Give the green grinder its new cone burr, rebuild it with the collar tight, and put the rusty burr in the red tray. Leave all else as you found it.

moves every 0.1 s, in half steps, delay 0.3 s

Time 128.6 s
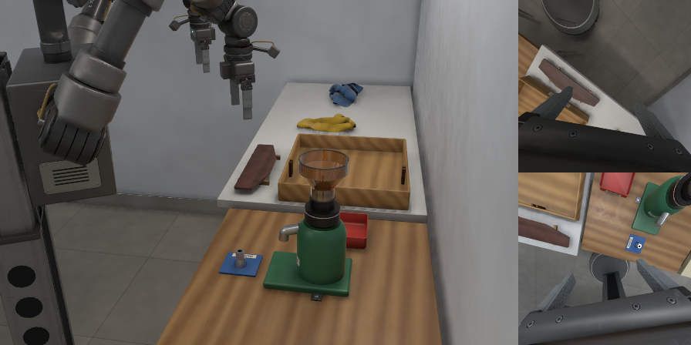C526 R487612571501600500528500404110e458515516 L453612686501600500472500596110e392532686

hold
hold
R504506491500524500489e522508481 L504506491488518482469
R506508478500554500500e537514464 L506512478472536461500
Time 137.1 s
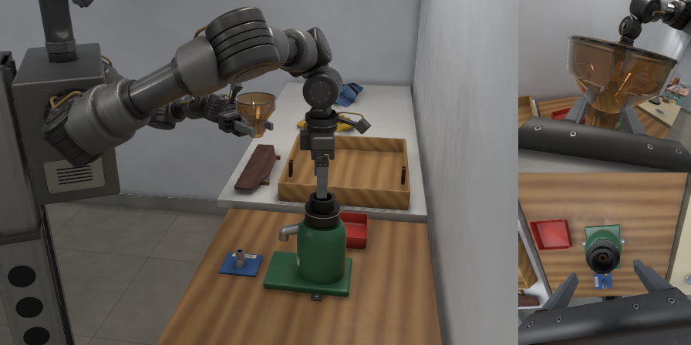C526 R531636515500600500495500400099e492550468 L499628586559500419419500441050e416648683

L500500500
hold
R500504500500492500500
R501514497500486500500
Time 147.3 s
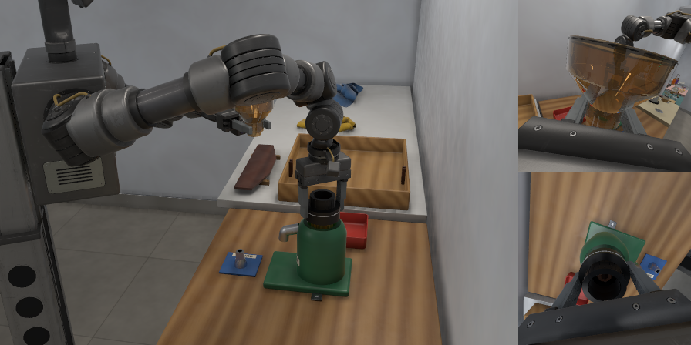C526 R532653515500600500410500456077e497560469 L498628587559500419419500441050e414647685

hold
hold
hold
R502500499500500500500
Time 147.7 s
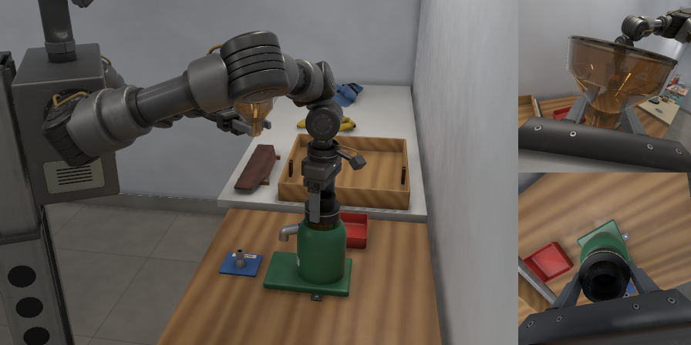C526 R531653515500600500456500410077e497559469 L498628587559500419419500441050e414647685

hold
hold
hold
R500500500500500500500
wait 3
R500500500500500500511
hold
hold
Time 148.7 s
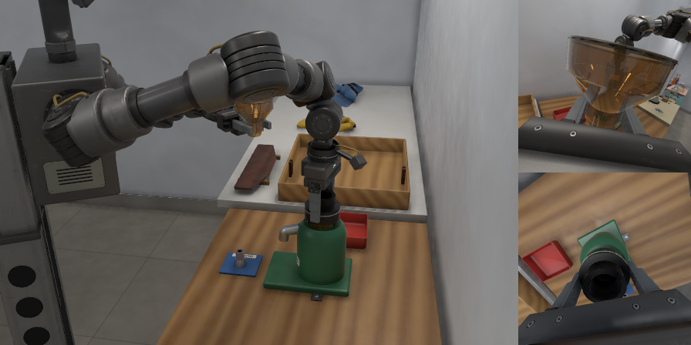C526 R531653515500600500457500410077e497559469 L498628587559500419419500441050e414647685

hold
R500500500500512500514
R502500499500556500500
R503498496500600500500
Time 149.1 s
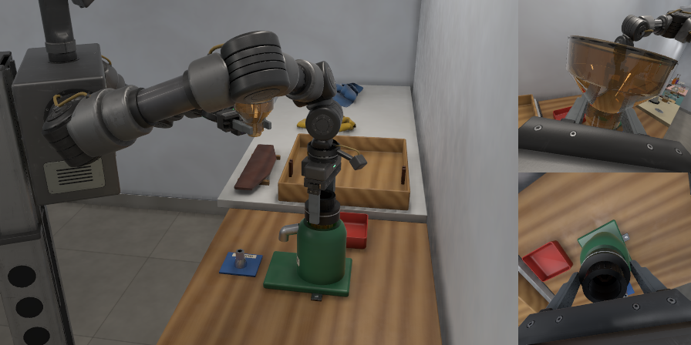C526 R532653515500600500457500410088e497559469 L498629587559500419419500441050e414647685

R503500496500618500500
R502500499499622498500
R500500500500622500500
R500500500500620500500e503514494
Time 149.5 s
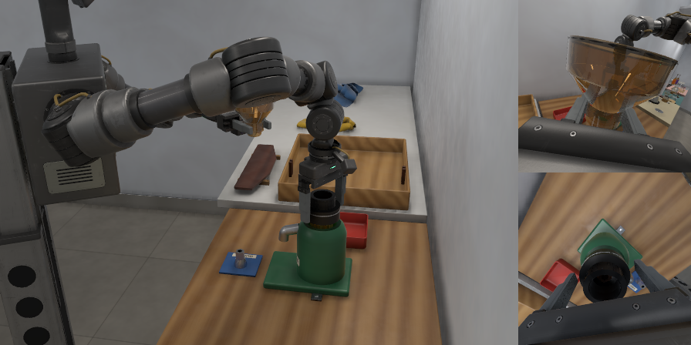C526 R532653514500600500419500441102e498561468 L498629587559500419419500441050e414647685

R500500500500620500500e500500500
R498498501500622500500e498496501
R498498501500620500500
R500500500500620500500e499498498
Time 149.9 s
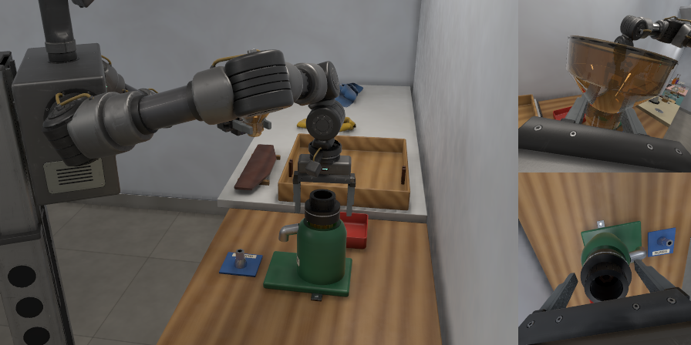C526 R532653514500600500404500526102e499565467 L498628587559500419419500441050e414647685

R499502498500622500500
R500498500500622500500e500498500
R498500501500622500500e498496501
R500498500500620500500
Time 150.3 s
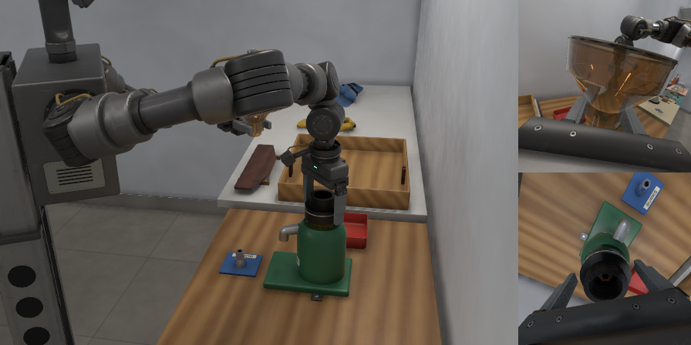C526 R532653514500600500460500592102e499565467 L498628587559500419419500441050e414647685

R498500501500620500500e500498500
R500500500500620500500e499494503
R500500500500620500500
R500500500500620500500e500500500
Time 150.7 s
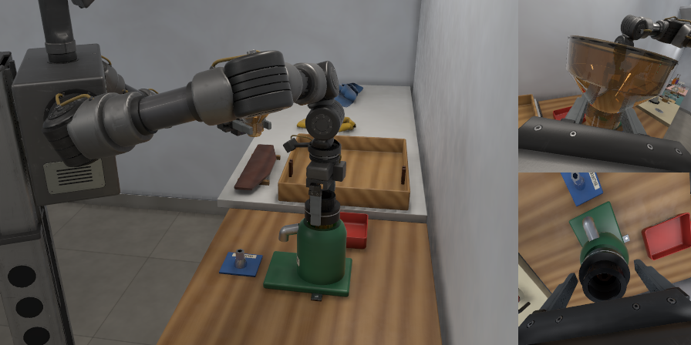C526 R532653515500600500547500588102e499566466 L498629587559500419419500441050e414647685

R499500498500624500500
R499498498500612500464e500498500
R499500498500566500500
R500498500500522500500
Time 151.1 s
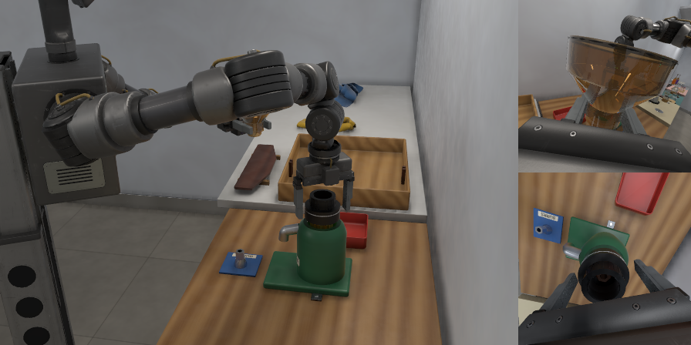C526 R532653514500600500598500519102e499565466 L498628587559500419419500441050e414647685

hold
R500500500500500500500
hold
R502500499500488500500
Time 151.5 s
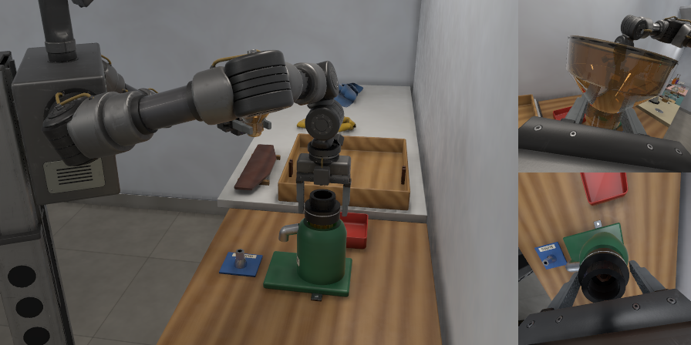C526 R532653514500600500597500478079e499565466 L498628587559500419419500441050e414647685

R502500499500444500500e496486505
R502500499500402500500
R502500499500382500500
R502500499500380500500
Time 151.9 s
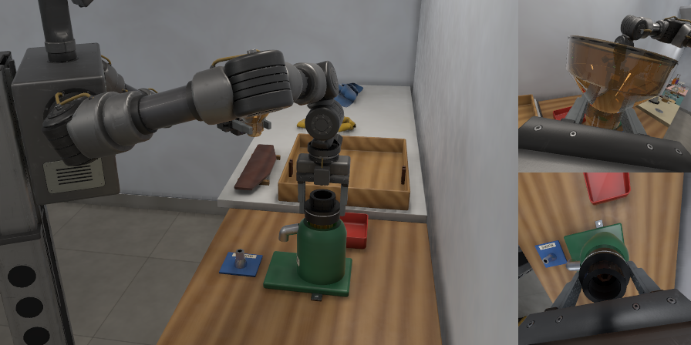C526 R532653514500600500599500485077e499565466 L498628587559500419419500441050e414647685

R502500499500378500500
R502500499500378500500
R502500499500378500500
R502500499500378500500e499500498
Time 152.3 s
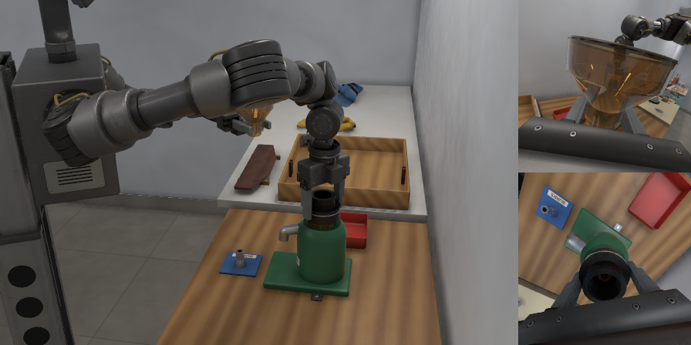C526 R532653514500600500576500565077e498562468 L498628587559500419419500441050e414647685

R502500499500380500500
R501500497500380500500e501502497
R501500497500378500500e502506495
R501500497500378500500
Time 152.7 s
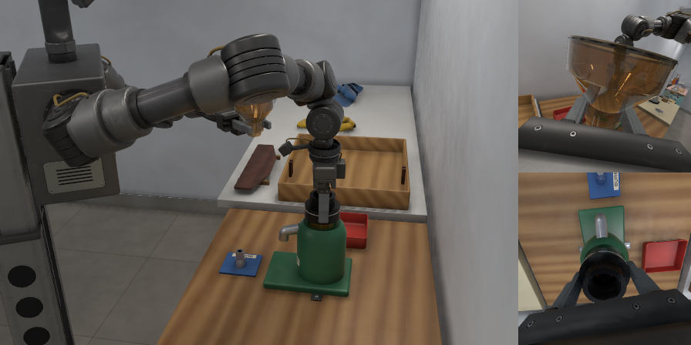C526 R532653515500600500496500600077e497560469 L498629587559500419419500441050e414647685

R501500497500380500500e499500498
R501500497500378500500
R501500497500378500500e499500498
R503500496500380500500
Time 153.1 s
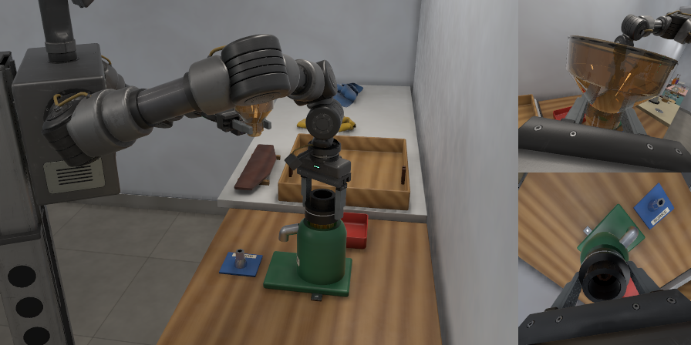C526 R532653515500600500420500560077e497560469 L498628587559500419419500441050e414647685

R503500496500378500500e499498498
R503500496500378500500e502506495
R503500496500378500500
R503500496500390500500
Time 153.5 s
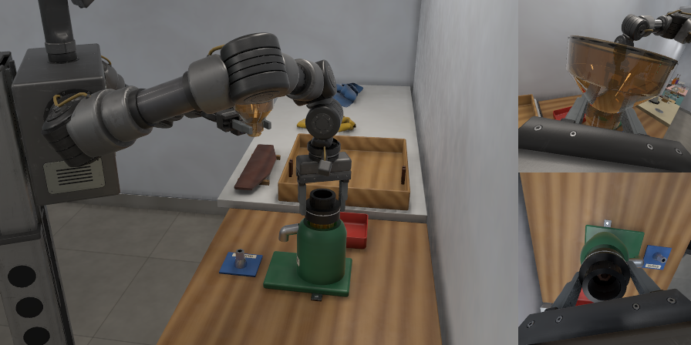C526 R532653515500600500403500475077e497560469 L498628587559500419419500441050e414647685

R503500496500434500500
hold
hold
R502500499500500500500
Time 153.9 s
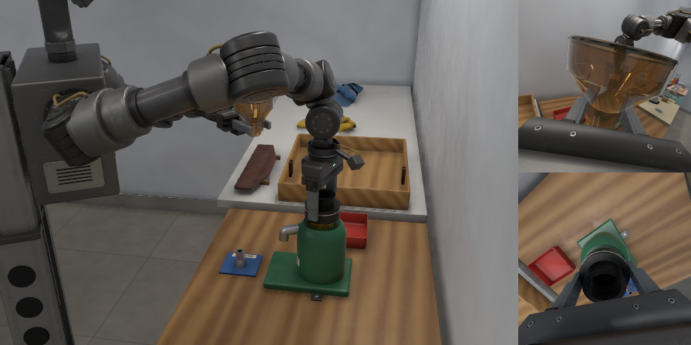C526 R532652515500600500453500412077e497559469 L498628587559500419419500441050e414647685

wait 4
R500500500500500500500
hold
hold
hold
R500500500500500500511
hold
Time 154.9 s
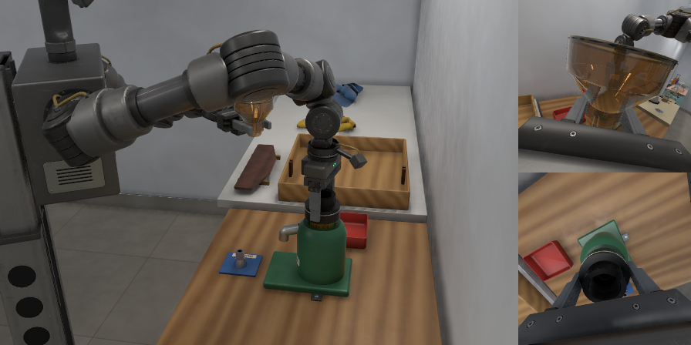C526 R532652515500600500457500410077e497559469 L498628587559500419419500441050e414647685

hold
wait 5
R500500500500516500514
R502500499500562500500
R503500496500602500500
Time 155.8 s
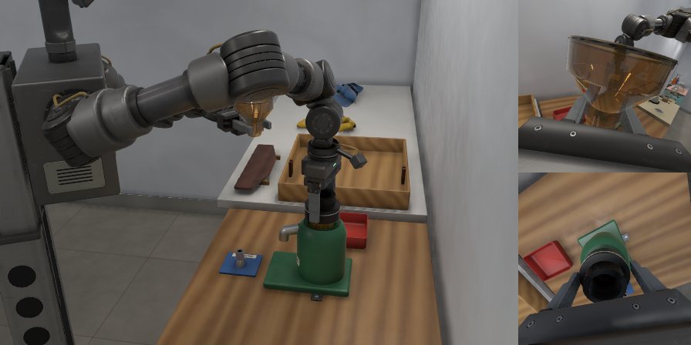C526 R532652515500600500457500410088e497559469 L498629587559500419419500441050e414647685

R503500496500618500500
R501500497500622500500
R500500500500622500500
R500500500500622500500e503512496
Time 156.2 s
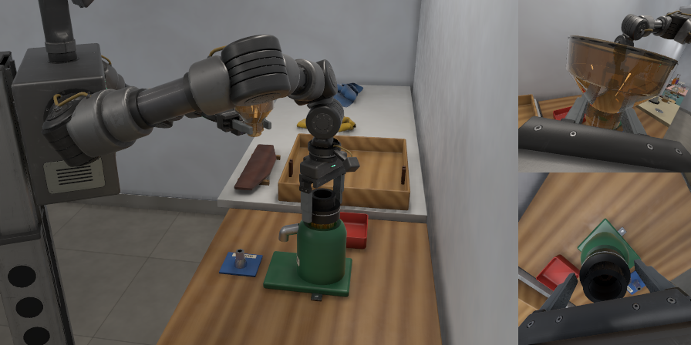C526 R532652515500600500425500434102e498561468 L498628587559500419419500441050e414647685

R500500500500622500500e498496501
R498500501500622500500
R498498501500622500500e500500500
R500500500500622500500e499494503
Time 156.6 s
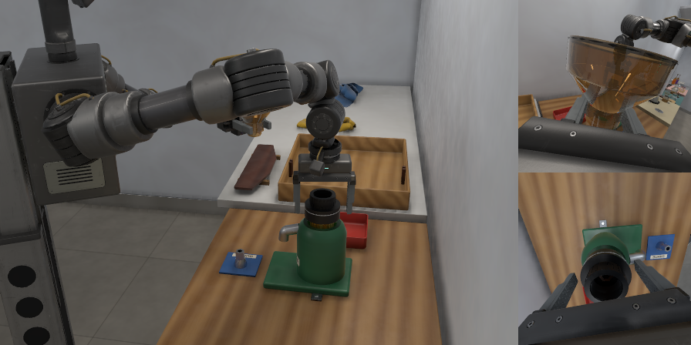C526 R532653514500600500401500517102e498565466 L498629587559500419419500441050e414647685

R500500500500622500500
R500500500500620500500e500498500
R499500498500622500500
R500498500500622500500e502506499
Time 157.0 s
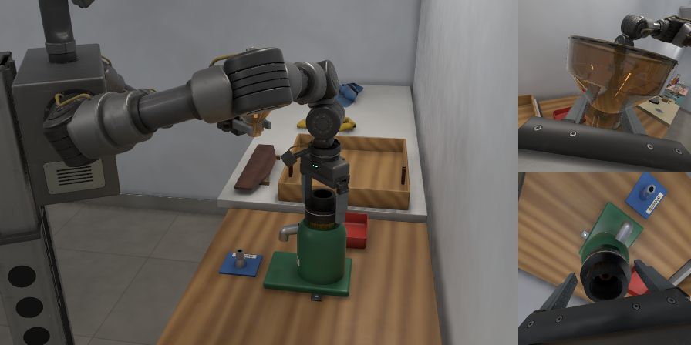C526 R532652514500600500452500588102e498564467 L498628587559500419419500441050e414647685

R500500500500622500500e499498503
R500500500500620500500
R498500501500620500500e500500500
R497500499500622500500e499494503
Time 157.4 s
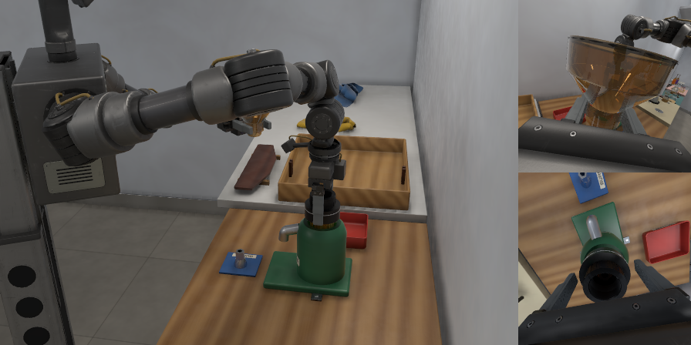C526 R532652514500600500539500592102e499565466 L498629587559500419419500441050e414647685

R499498498500620500500
R500500500500608500464e500500500
R500500500500562500500
R500498500500520500500
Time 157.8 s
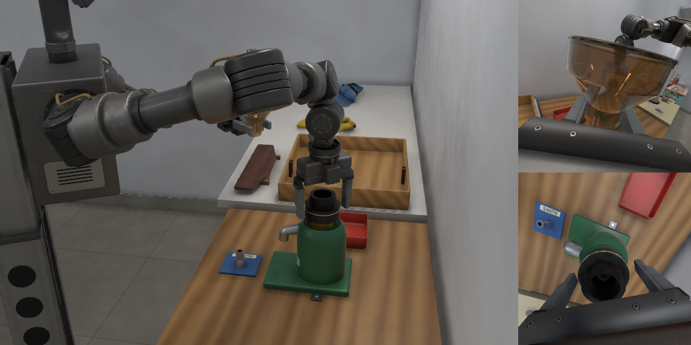C526 R532653514501600500596500527102e498564467 L498628587559500419419500441050e414647685

hold
R500500500
hold
R502500499500484500500
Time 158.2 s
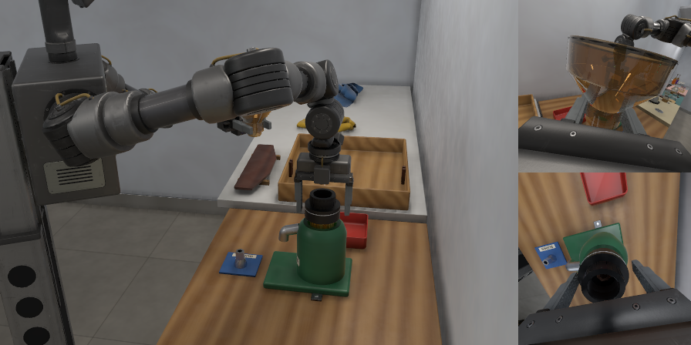C526 R532652514500600499597499478087e498565467 L498629587559500419419500441050e414647685

R502500499500440500500
R502500499500400500500
R502500499500380500500e495478507
R502500499500376500500
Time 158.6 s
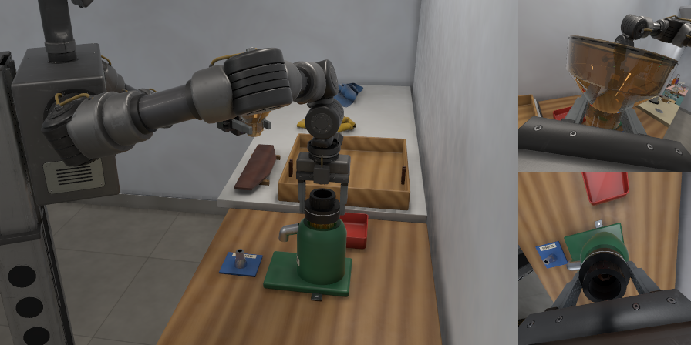C526 R532652514500600500598500482077e498565467 L498628587559500419419500441050e414647685

R502500499500378500500
R502500499500378500500e498496501
R502500499500380500500
R502500499500380500500e500502500
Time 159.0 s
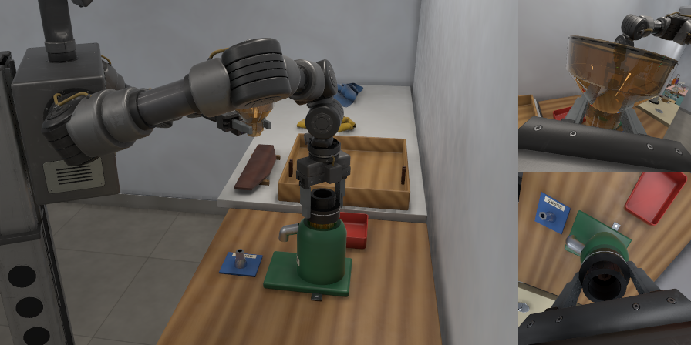C526 R532652514500600500581500558077e498561468 L498628587559500419419500441050e414647685

R501500497500378500500
R501500497500378500500e499500498
R501500497500378500500e501502497
R501500497499378498500
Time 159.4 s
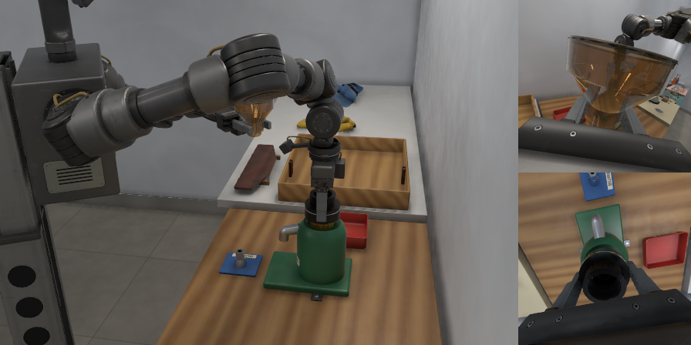C526 R532652515500600500506500600077e497560468 L498628587559500419419500441050e414647685

R501500497499378498500e500500500
R501500497500380500500
R501500497500380500500e499500498
R503500496499378498500e500500500
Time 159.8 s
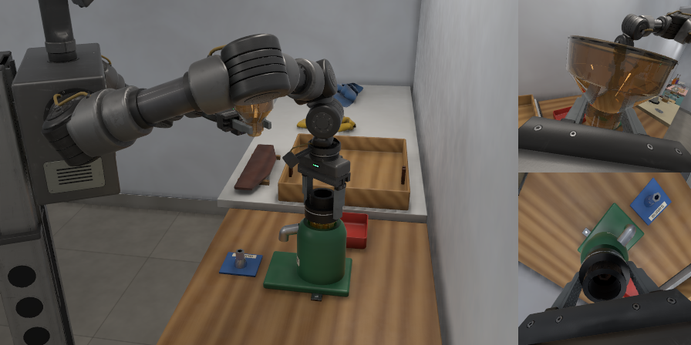C526 R532652515500600500425500566077e497560468 L498628587559500419419500441050e414647685

R503500496499378498500
R503498496499380498500e499500498
R503494496499378498500
R503490496499394498500
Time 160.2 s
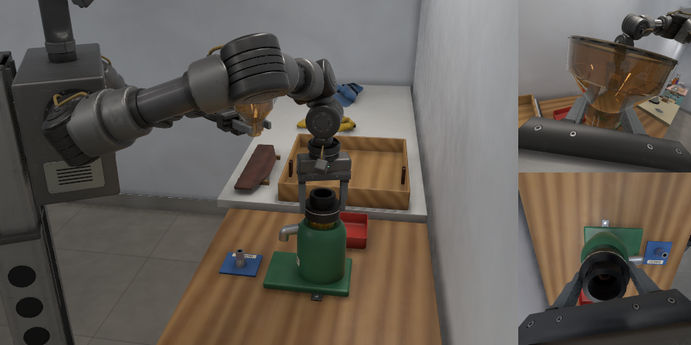C526 R532652515500600500402500483077e497560468 L498628587559500419419500441050e414647685

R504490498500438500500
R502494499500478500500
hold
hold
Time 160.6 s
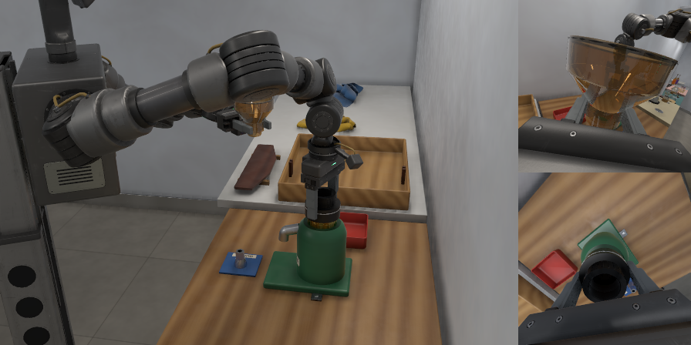C526 R532651514500600500448500415077e496558469 L498628587559500419419500441050e414647685

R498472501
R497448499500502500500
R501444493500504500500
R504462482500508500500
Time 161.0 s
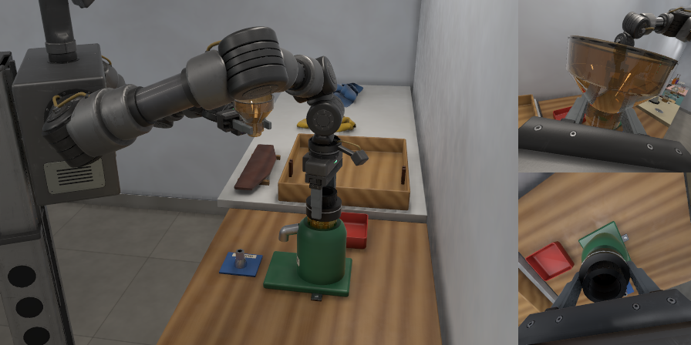C526 R532651514500600500457500410077e496557469 L498629587559500419419500441050e414647685

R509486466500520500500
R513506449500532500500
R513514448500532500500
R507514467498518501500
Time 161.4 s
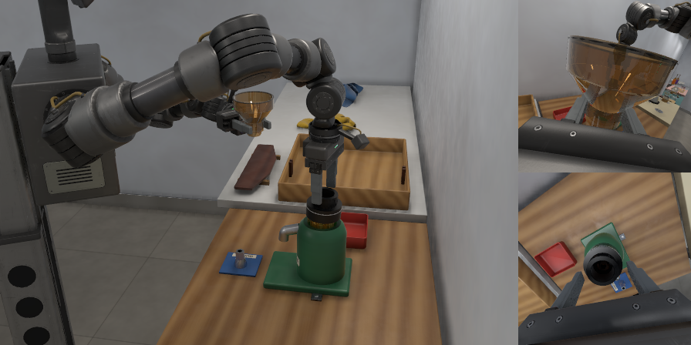C526 R532641513500600500454500411074e493552468 L498628587559500419419500441050e414647685

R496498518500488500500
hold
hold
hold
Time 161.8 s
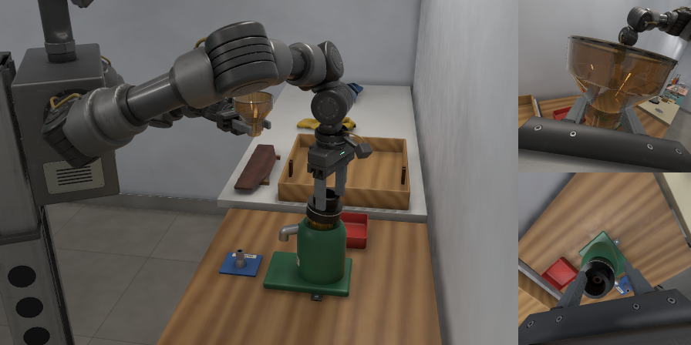C526 R535641504501600501438502422066e492554461 L498628587559500419419500441050e414647685

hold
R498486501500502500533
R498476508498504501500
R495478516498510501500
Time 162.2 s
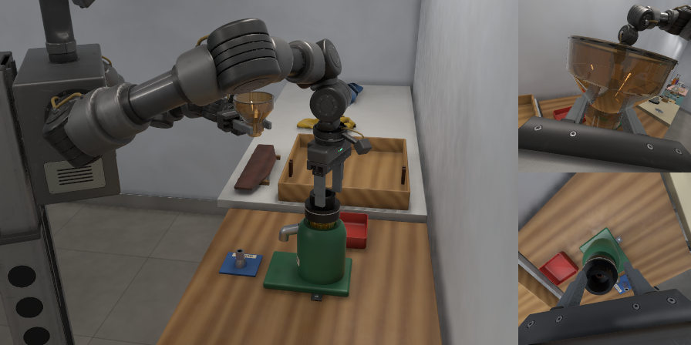C526 R534641508501600501444501417066e493553463 L498629587559500419419500441050e414647685

R491486521498518501500
R492492523498522501500
R494494522500522500500
R495496516500516500500
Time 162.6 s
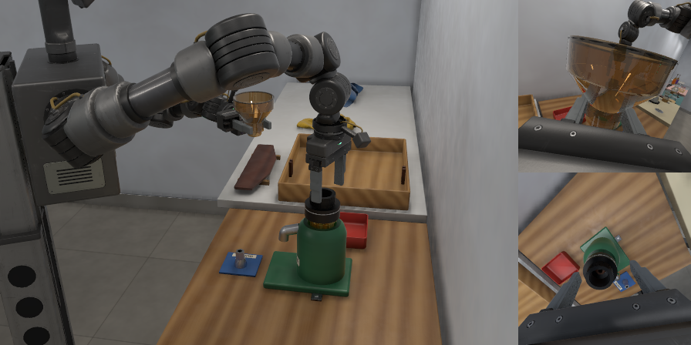C526 R534637509500600500441500420095e492551465 L498628587559500419419500441050e414647685

R496498509500508500500
hold
R498500501
hold
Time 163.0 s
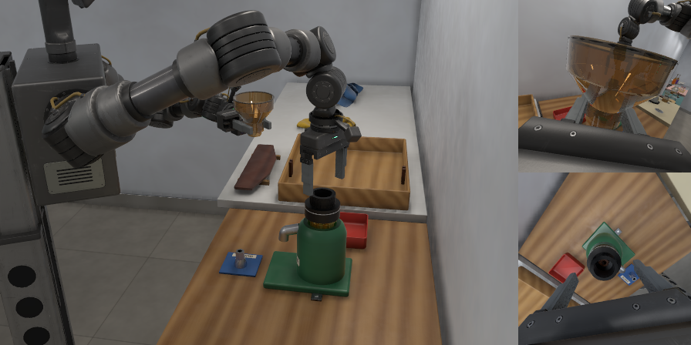C526 R532636513500600500429500429099e493551468 L498629587559500419419500441050e414647685

hold
R499522503501500502500
R498546505
R498564505
R500568500
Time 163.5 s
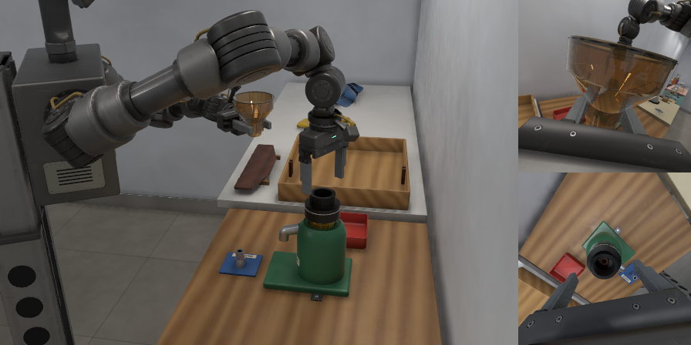C526 R532636514500600500429500430099e493551468 L498628587559500419419500441050e414647685

R500552500
R500530500
R498512501
hold
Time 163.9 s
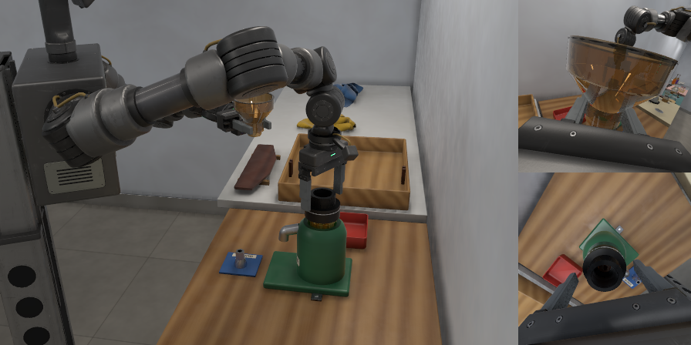C526 R532648515499600500429499430099e496558468 L498629587559500419419500441050e414647685

hold
R500498500500500500467
R500500500
hold
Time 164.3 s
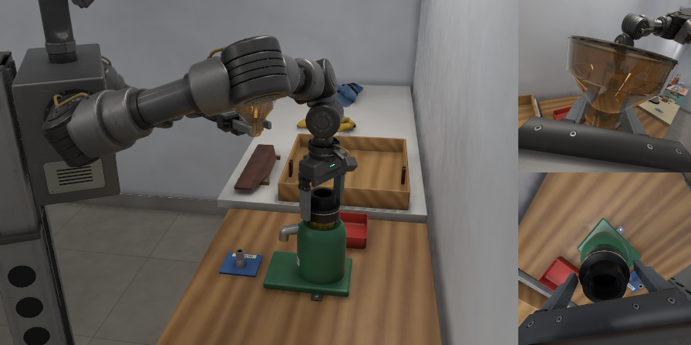C526 R531652515499600500429500430099e497561468 L498628587559500419419500441050e414647685

hold
hold
hold
R500496500500462500500
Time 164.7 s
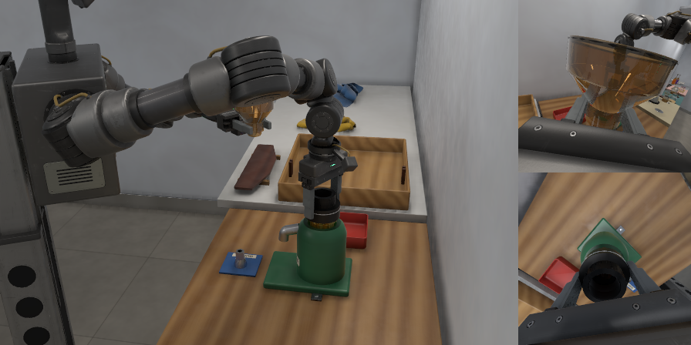C526 R532652515499600500429500430078e497561468 L498628587559500419419500441050e414647685

R500490500500430500500
R500490500500444500500
R500490500
R498492501500488500500
R500492500
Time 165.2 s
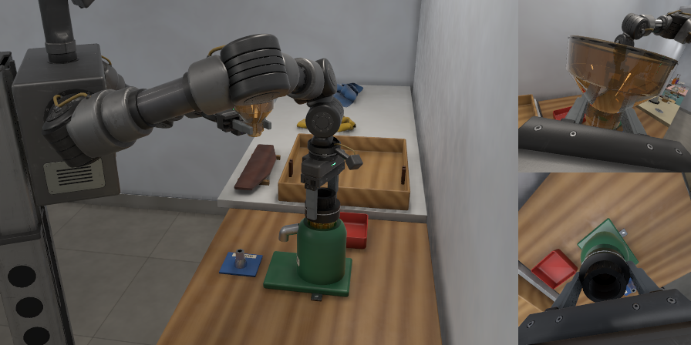C526 R531652515499600500446500416077e497560468 L498629587559500419419500441050e414647685

hold
R500496500e496490500
R500474500
R499450498
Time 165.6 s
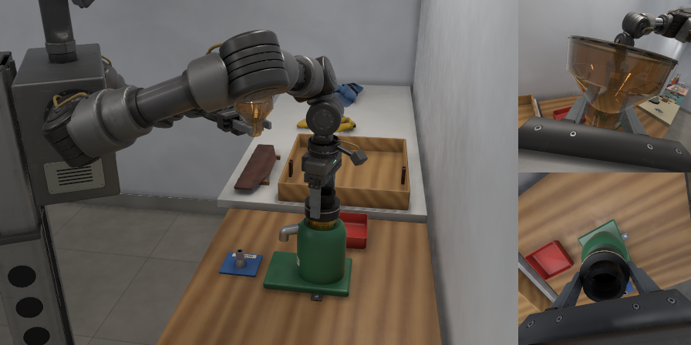C526 R532650515499600500457500410078e497558469 L498628587559500419419500441050e414647685

R500444491500504500500
R504456482500508500500
R509482466500520500500
R514504451500530500500
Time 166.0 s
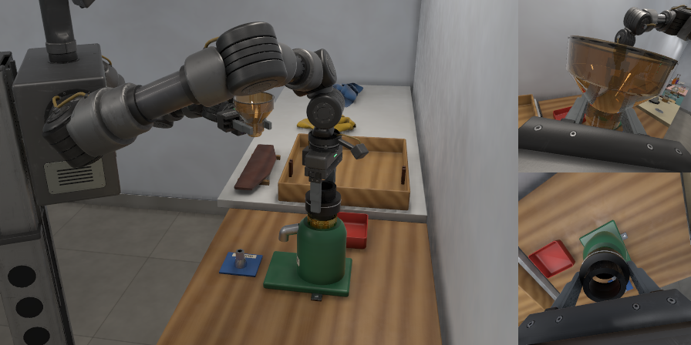C526 R532645515499600500456500410077e495555469 L498629587559500419419500441050e414647685

R516516441500536500500
R516520437500538500500
R515522435500538500500
R516524437500538500500
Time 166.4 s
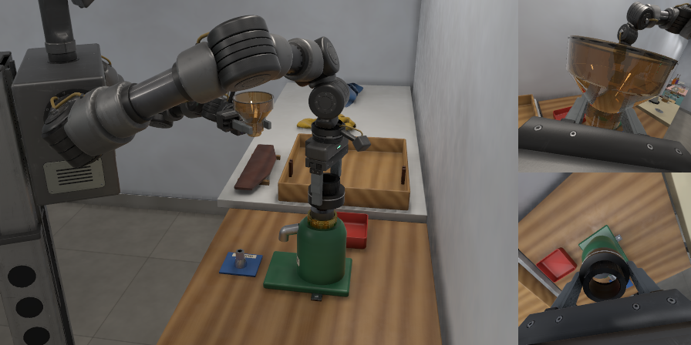C526 R533640508499600500445500417077e493553464 L498629587559500419419500441050e414647685

R516524437499538498500
R517526439499538498500
R513528445500538500500
R512532450498538501500
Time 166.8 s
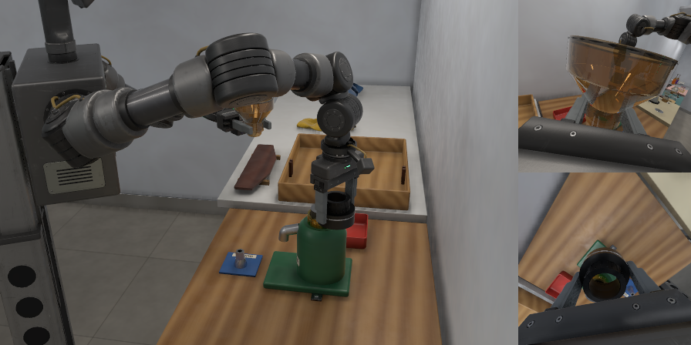C526 R537645495499600501424500435077e492558456 L498628587559500419419500441050e414647685

R511536458498536501500
R509540463500538500500
R507548471500538500500
R505552477499536498500
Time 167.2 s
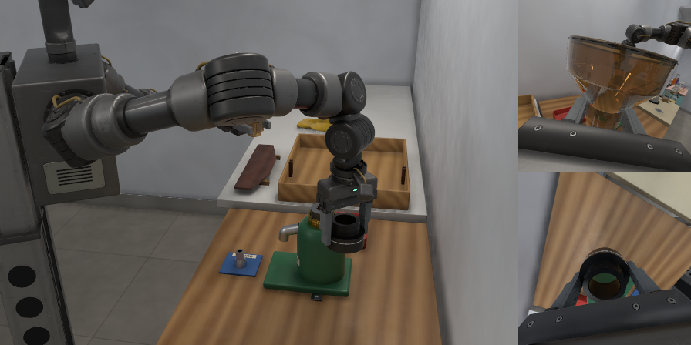C526 R540652482499600500409499460077e491564450 L498628587559500419419500441050e414647685

R505556484499538498500
R503558489500538500500e506548490
R502564495500538500500
R501566497500538500500
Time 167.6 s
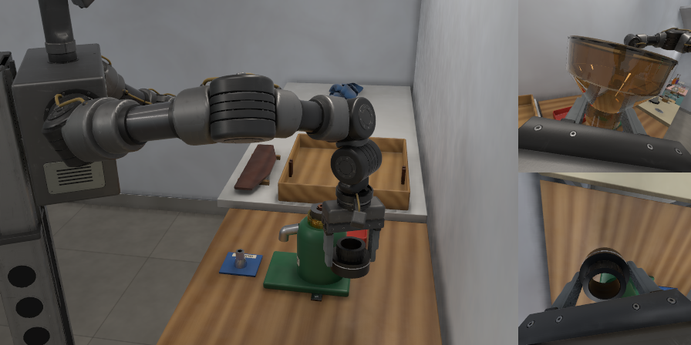C526 R542662476499600500401499486077e492571447 L498628587559500419419500441050e414647685

R498568501500536500500
R498566501499536498500
R500562500501532497500
R500556500502526499500
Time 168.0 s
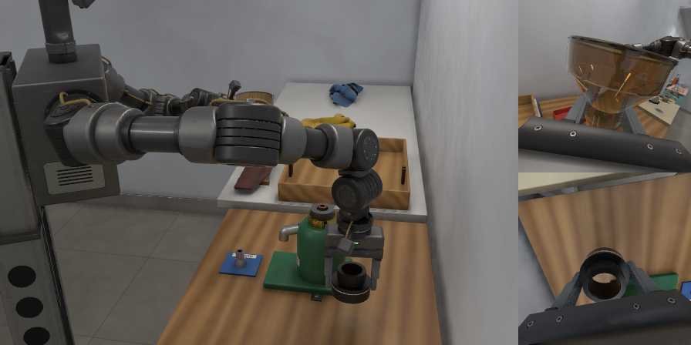C526 R542675474499600500401499515077e494581446 L498629587559500419419500441050e414647685

R499544498500516500500
R499530503
R499514503
hold
